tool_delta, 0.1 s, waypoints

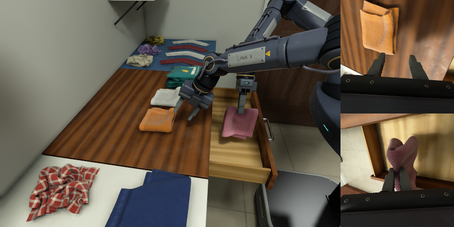R 261 482 645, -10 88 -46, 18 47 87, 10. L 37 463 610, -44 89 9, 87 45 -18, 51. Base. Camera 1349, -2 61 80, 100 3 0

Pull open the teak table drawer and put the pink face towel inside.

R500503509500500500496 L518486516494500500503 B500500500
